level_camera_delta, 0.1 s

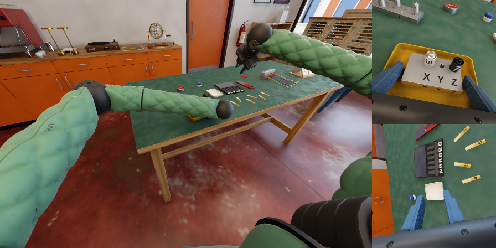R 297 225 734, 6 76 64, 46 55 -70, 34. L 82 431 630, -39 53 75, 89 0 46, 110. Camera 1303, 0 65 76, 100 0 0

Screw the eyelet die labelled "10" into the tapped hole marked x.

R500500500 L501488497
